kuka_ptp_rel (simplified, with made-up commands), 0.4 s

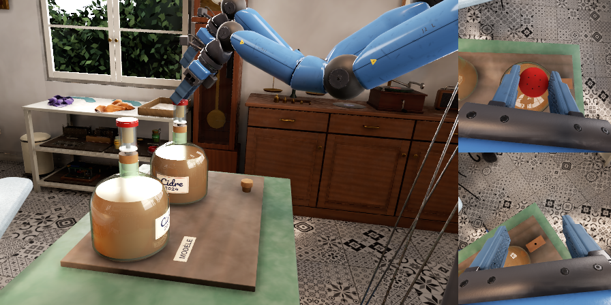R joints 1 45 86 -16 -93 -162, 758 -288 409, 58 -28 -76, -43 -90 0, 80. L joints -29 49 61 -13 -72 -161, 756 -104 322, 63 -11 -77, -17 -98 0, 44. Torso joints 785. Base. Camera 517 861 483, 9 -95 -31, -99 -11 5

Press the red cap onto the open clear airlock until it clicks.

R: PTP_REL {A1 -0.01, A2 -0.08, A3 0.04, A4 -0.01, A5 0.05, A6 0.02}
L: PTP_REL {A1 0.02, A2 -0.21, A3 0.54, A4 0.00, A5 -0.02, A6 -0.04}
L: GRIP(60.6)
